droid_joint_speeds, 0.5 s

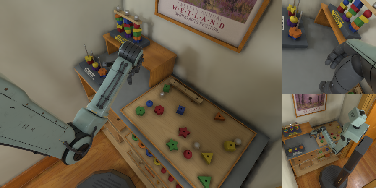R joints 12 4 117 20 -89 -29, 556 -10 137, 0 1 -100, 92 38 1, 47, tips 19 23 148, 31 89 150, 8 89 149, -13 48 80. Torso joints 833. Base. Camera 55 -283 678, 59 25 -76, 39 -92 0

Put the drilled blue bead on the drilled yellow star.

[0.54, -0.08, -0.17, 0.24, 0.07, -0.47, 0.59, 0.000, 0.000, 0.000, 0.000, 0.000, 0.000, 0.000, 0.000, 0.000, 0.000, 0.000, 0.000, 0.000, 0.000, 0.000, 0.000]
